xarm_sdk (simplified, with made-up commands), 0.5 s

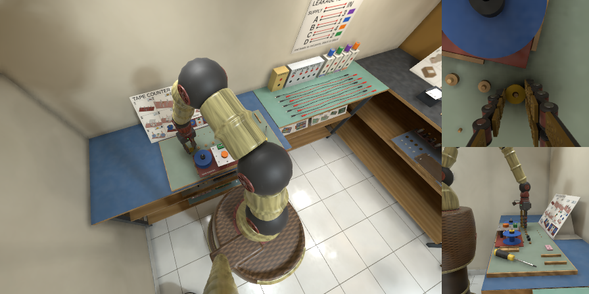R 547 94 846, 0 0 -100, -16 99 0, 28. Camera 37 162 1728, 43 -23 -87, -47 -88 0
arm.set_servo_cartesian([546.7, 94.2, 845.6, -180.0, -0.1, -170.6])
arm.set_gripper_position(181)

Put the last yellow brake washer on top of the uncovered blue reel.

arm.set_servo_cartesian([546.4, 94.6, 845.7, -180.0, -0.1, -170.6])
arm.set_gripper_position(133)
